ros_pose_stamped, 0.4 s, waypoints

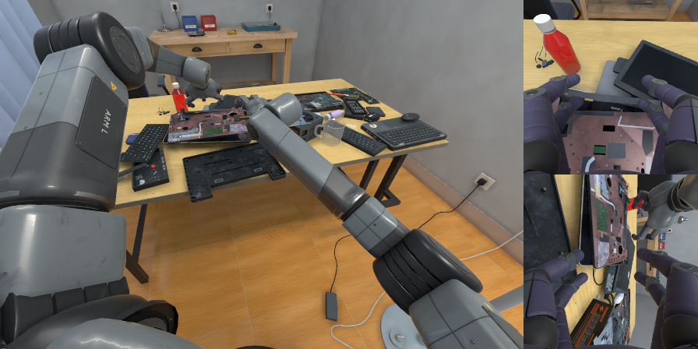R 719 452 135, 44 76 -48, 37 34 87, 85, tips 22 -53 176, 22 52 176, -22 52 176, -22 -52 176. L 835 747 114, 56 51 -65, 68 -73 1, 100, tips 22 60 176, 22 -60 176, -22 -60 176, -22 59 176. Camera 123 42 507, 65 37 -66, 49 -87 0
right_pose: {position: {x: 0.7189, y: 0.4516, z: 0.1346}, orientation: {x: 0.284, y: 0.812, z: 0.501, w: 0.094}}
right_gripper: {position: 0.0852}
right_thumb: {thumb_x: 0.0221, thumb_y: -0.0525, thumb_z: 0.1761}
right_index: {index_x: 0.0221, index_y: 0.0518, index_z: 0.1759}
right_middle: {middle_x: -0.0221, middle_y: 0.0519, middle_z: 0.1759}
right_ring: {ring_x: -0.0221, ring_y: -0.0520, ring_z: 0.1758}
left_pose: {position: {x: 0.8350, y: 0.7469, z: 0.1137}, orientation: {x: -0.845, y: -0.333, z: -0.391, w: 0.149}}
left_gripper: {position: 0.1001}
left_thumb: {thumb_x: 0.0221, thumb_y: 0.0598, thumb_z: 0.1759}
left_index: {index_x: 0.0221, index_y: -0.0595, index_z: 0.1762}
left_middle: {middle_x: -0.0221, middle_y: -0.0595, middle_z: 0.1761}
left_ring: {ring_x: -0.0221, ring_y: 0.0595, ring_z: 0.1761}

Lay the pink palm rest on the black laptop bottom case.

right_pose: {position: {x: 0.7191, y: 0.4517, z: 0.1343}, orientation: {x: 0.284, y: 0.812, z: 0.501, w: 0.094}}
right_thumb: {thumb_x: 0.0221, thumb_y: -0.0527, thumb_z: 0.1761}
right_index: {index_x: 0.0221, index_y: 0.0520, index_z: 0.1758}
right_middle: {middle_x: -0.0221, middle_y: 0.0520, middle_z: 0.1758}
left_pose: {position: {x: 0.8375, y: 0.7488, z: 0.0822}, orientation: {x: -0.840, y: -0.328, z: -0.405, w: 0.153}}
left_gripper: {position: 0.1003}
left_thumb: {thumb_x: 0.0221, thumb_y: 0.0592, thumb_z: 0.1756}
left_index: {index_x: 0.0221, index_y: -0.0592, index_z: 0.1759}
left_middle: {middle_x: -0.0221, middle_y: -0.0591, middle_z: 0.1759}
left_ring: {ring_x: -0.0221, ring_y: 0.0592, ring_z: 0.1759}
